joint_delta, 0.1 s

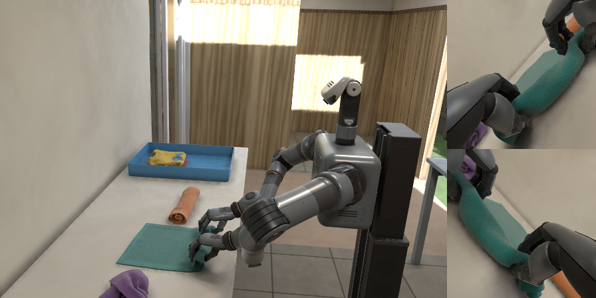R joints 33 57 -78 121 -24 -62 90, 511 -84 824, 44 -2 -90, 87 24 42, 14, tips 17 33 124, 25 63 125, 6 64 125, -13 57 121. L joints 73 60 -119 121 -21 -63 119, 511 87 824, 43 -1 -90, -86 30 -42, 10, tips 17 -38 122, 25 -64 124, 6 -64 124, -14 -61 121. Torso joints 628. Base. Camera 321 1264 1605, 10 -95 -30, -99 -11 3

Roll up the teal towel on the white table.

R501500500500504500498498t500501500i500499500m500499500r500500500 L501500501500504503499498t500500501i500502499m500502500r500501500 B500500500
